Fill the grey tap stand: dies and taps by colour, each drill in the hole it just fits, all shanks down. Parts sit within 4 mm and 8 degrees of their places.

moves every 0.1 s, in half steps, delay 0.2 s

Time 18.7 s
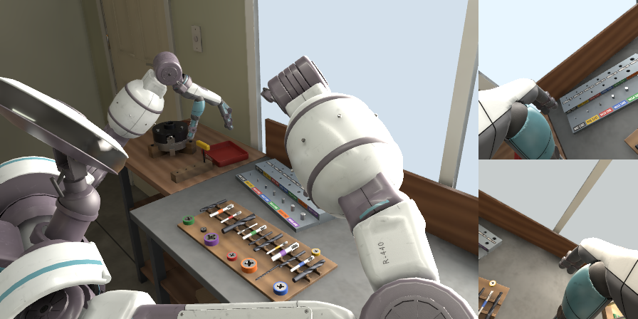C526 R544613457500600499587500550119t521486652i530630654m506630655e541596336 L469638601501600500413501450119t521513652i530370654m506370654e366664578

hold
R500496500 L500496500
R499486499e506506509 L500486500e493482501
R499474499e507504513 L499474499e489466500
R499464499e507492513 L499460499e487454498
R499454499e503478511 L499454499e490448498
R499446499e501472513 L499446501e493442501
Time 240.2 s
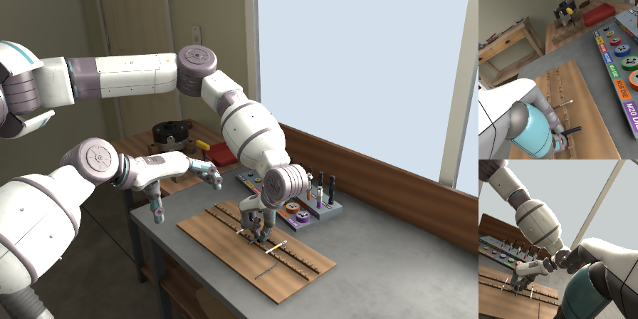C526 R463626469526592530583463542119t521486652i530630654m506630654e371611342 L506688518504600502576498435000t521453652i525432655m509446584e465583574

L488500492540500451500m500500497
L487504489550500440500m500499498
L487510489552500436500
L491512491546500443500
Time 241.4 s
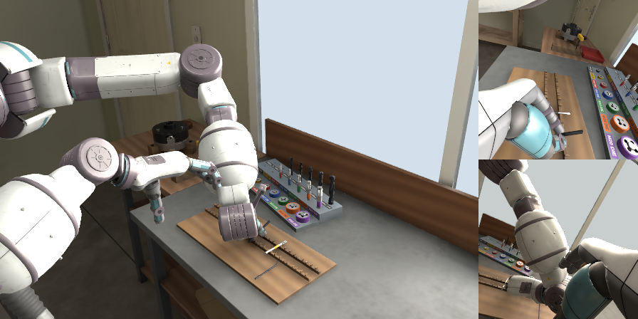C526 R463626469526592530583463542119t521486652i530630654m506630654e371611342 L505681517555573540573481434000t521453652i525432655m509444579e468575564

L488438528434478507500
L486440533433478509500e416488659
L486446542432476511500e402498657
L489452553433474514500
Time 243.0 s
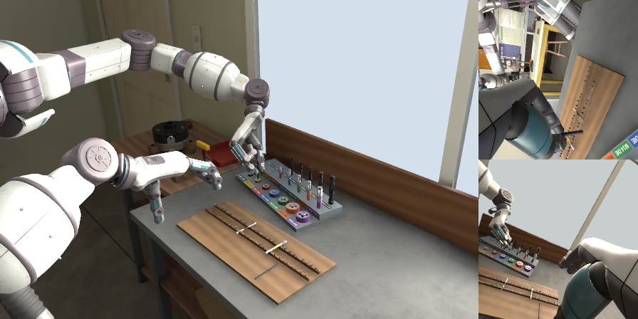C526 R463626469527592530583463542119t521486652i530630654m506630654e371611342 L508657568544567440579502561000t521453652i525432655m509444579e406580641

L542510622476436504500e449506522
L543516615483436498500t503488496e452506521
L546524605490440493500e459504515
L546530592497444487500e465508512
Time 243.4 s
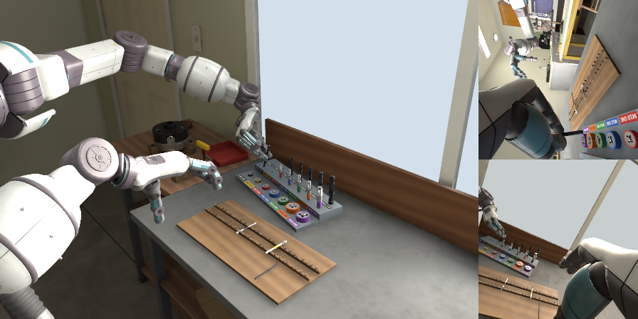C526 R463626469527592530583463542119t521486652i530630654m506630654e371611342 L517658593564558450547522585000t521453652i525432655m509444579e397581645

L543538571501452485500e477510506
L534542553505460485500e491506504
L523540534506470487500
L513536520507480490500e509496500
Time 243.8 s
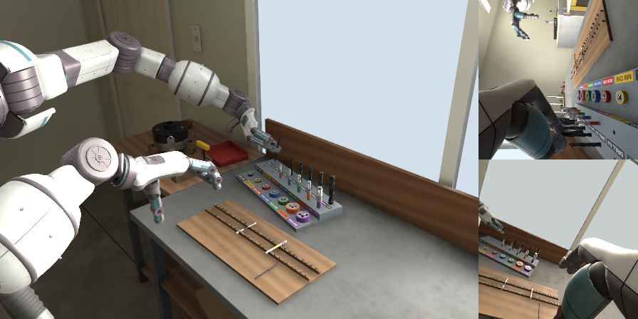C526 R463626469527592530583463542119t521486652i530630654m506630654e371611342 L527664611582551475516522596000t521453652i525432655m509444579e393582646

L506528510504490493500e513494495
L502520501502496496500
L501508498
hold
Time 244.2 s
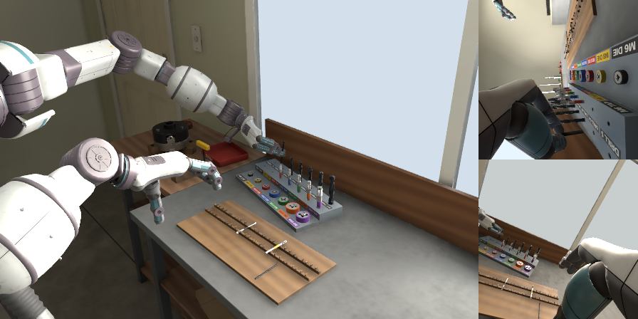C526 R463626469526592529583463542119t521486652i530630654m506630654e371611342 L530670616588546486505519598000t522453652i525432655m509444579e395582645

hold
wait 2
L500506500500504496500
L501510503500508491500
L501512503500510491500
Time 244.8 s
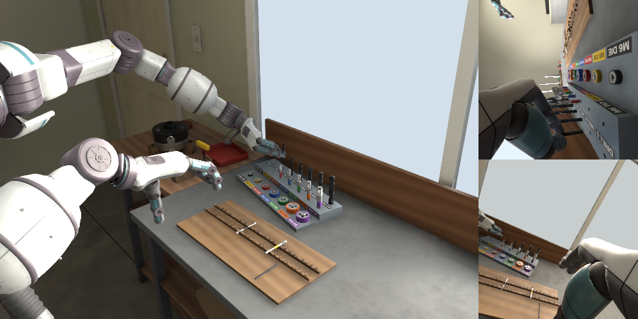C526 R463626469526592530583463542119t521486652i530630654m506630654e371611342 L530670616588546487505519598000t522453652i525432655m509444579e396582645

L501510503498510490500
L501512503499510488500
L501510503499508488500
hold
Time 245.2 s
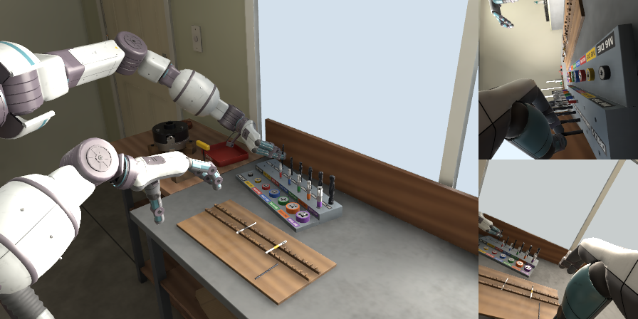C526 R463626469526592529583463542119t521486652i530630654m506630654e371611342 L530672616590539480514519597000t522453652i525432655m509444579e402583643

L500502500501502498500
hold
hold
hold
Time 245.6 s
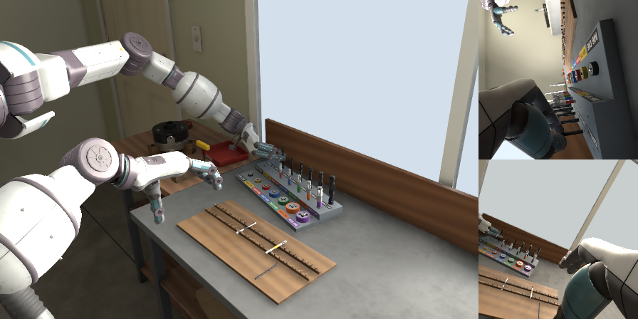C526 R463626469526592529583463542119t521486652i530630654m506630654e371611342 L530673616591536477518518597000t522453652i525432655m509444579e404583642

hold
L500500500498500499500
hold
L500502500497500501500
L500504500e510498498
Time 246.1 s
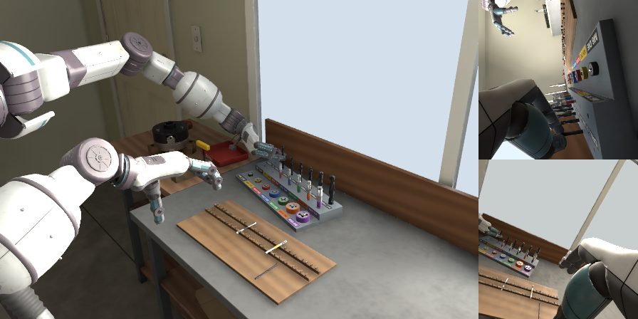C526 R463626469526592530583463542119t521486652i530630654m506630654e371611342 L530673616591535477518518597000t522453652i525432655m509444579e404583642

L500504500e508498497
L500504500e505498498
L500504500e504500500
Le504500497
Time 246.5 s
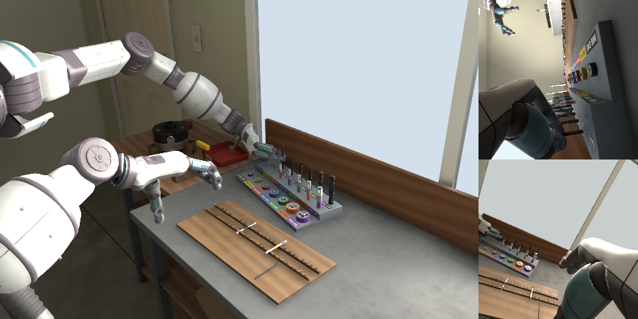C526 R463626469526592530583463542119t521486652i530630654m506630654e371611343 L530674616591535477517519597000t522453652i525432655m509444579e405583641

L500502500
L500502500
L500508500
L500510500
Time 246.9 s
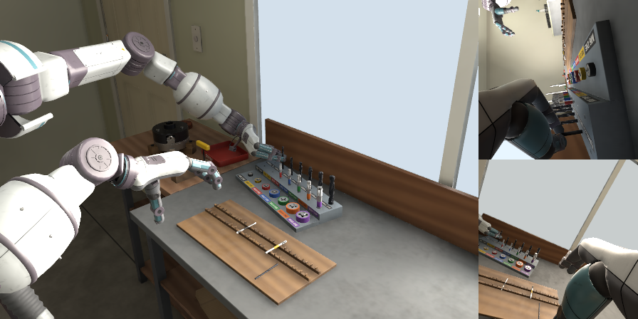C526 R463626469526592530583463542119t521486652i530630654m506630654e371611343 L530675616591535477518519597000t522453652i525432655m509444579e406583641

L500512500
L500512500
L500510500
L500510500
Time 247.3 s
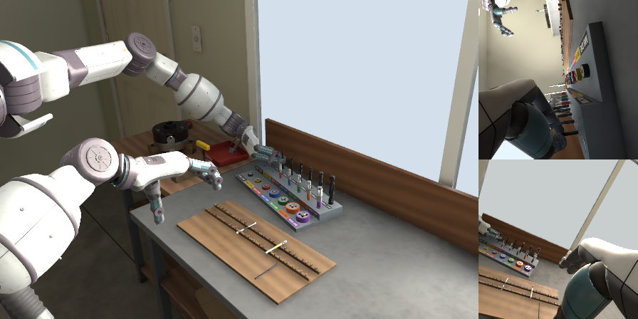C526 R463626469526592529583463542119t521486652i530630654m506630654e371611343 L530677616591535476518519597000t522453652i525432655m509444579e408583640

L500512500
L500512500
L500512500
L499510502
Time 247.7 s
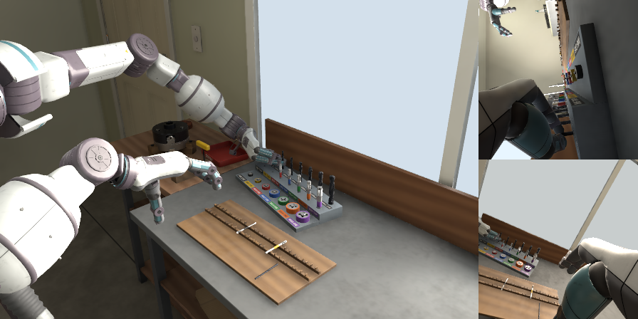C526 R463626469526592529583463542119t521486652i530630654m506630654e371611343 L530679616591535476518519597000t522453652i525432655m509444579e409584639

L500506500
L500502500
hold
hold
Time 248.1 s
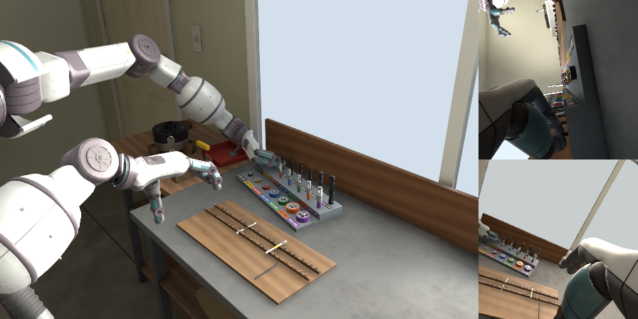C526 R463626469526592530583463542119t521486652i530630654m506630654e371611343 L530681616590535477518519597000t522453652i525432655m509444579e411584638

Lt502494499i501507498
Lt501500500i500501500
Lt500501500i500499500
hold
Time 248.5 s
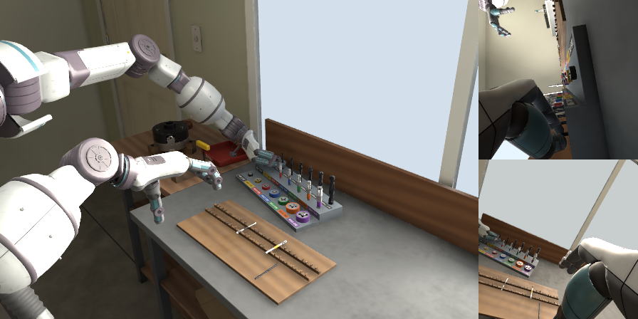C526 R463626469526592530583463542119t521486652i530630654m506630654e371611343 L530681616591535477518519597000t522454653i525432655m509444579e410584638

Lt500500499i500499499
Lt500501500i500499500
Lt500503500i499497500
Lt500503500i499497500
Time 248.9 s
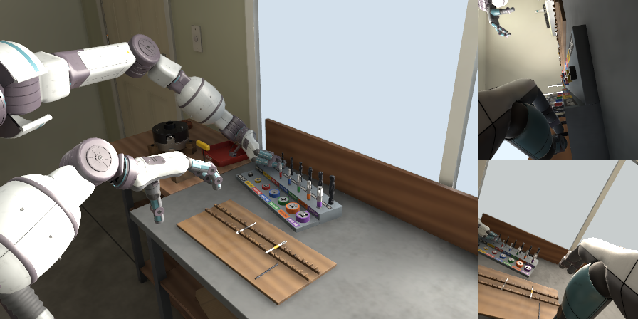C526 R463626469526592530583463542119t521486652i530630654m506630654e371611343 L530681616590536477517519597000t521455652i524430655m509444579e410584638

Li499497500m500500502
Lt500501500m500499505
L488494501i500498500m500501508
L470480507t500501501m500501505
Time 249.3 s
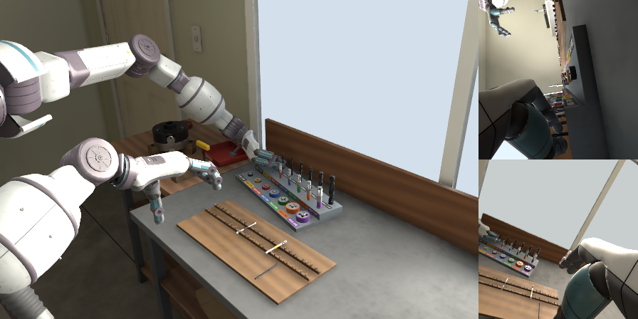C526 R463626469526592530583463542119t521486652i530630654m506630654e371611343 L530681616591535477518519597002t521458652i524427655m509444581e411584638

L452458507502502496500m500501508
L439434501504506491500m500502505
L446412482509508487500m500501505
L463394462510510485500m500500503
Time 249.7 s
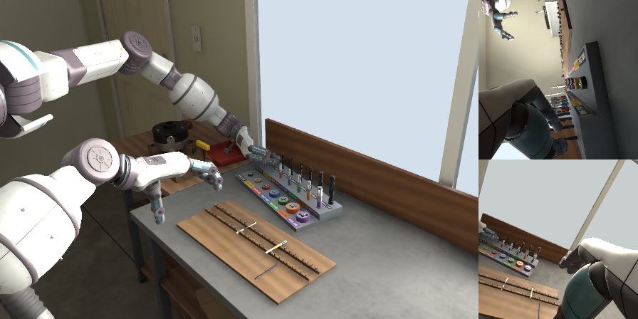C526 R463626469526592530583463542119t521486652i530630654m506630654e371611342 L522673617591533476519517597003t521459653i524425655m509446590e397581645

L484392434512508486500
L495404411510506489500
L499424390507502495500
L500444375503498499500
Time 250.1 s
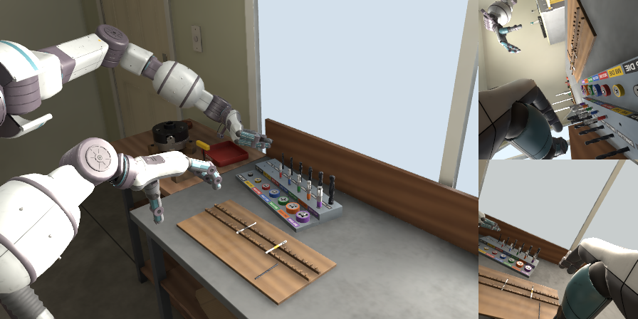C526 R463626469526592530583463542119t521486652i530630654m506630654e371611343 L517652605593527475524507597003t521459653i524425655m509446593e380575650

L498462365501492507500
L499478359498490513500e510508498
L500488357496486518500
L500494355493480523500
